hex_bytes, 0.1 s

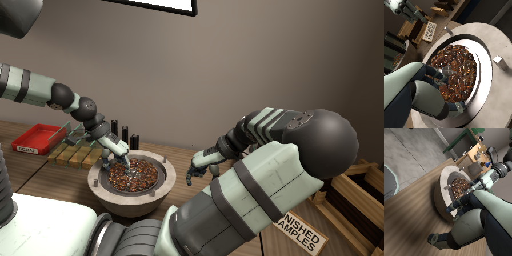R 78 472 571, 1 100 0, -99 1 11, 30, tips 13 10 105, 12 69 105, 5 36 62, -8 34 55. L -170 520 660, -1 100 -1, -99 -1 12, 25, tips 13 -17 104, 13 -70 105, 6 -38 52, -9 -36 47. Base. Camera 1490, 5 47 88, 99 -11 0

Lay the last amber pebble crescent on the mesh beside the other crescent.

8008008008008008009D9800800800800800800800800800800800800806802807800800800DF57F587F8167F679A80A800800800800800800800800800
